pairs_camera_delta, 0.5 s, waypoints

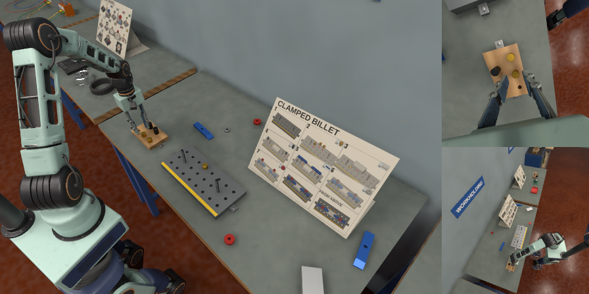R -347 -88 1211, 10 69 71, -74 53 -41, 39. Base. Camera 869, -7 -68 -73

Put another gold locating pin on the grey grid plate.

position x=+1 y=+20 z=+22 rotation rx=+0.8 ry=-1.1 rz=+0.5
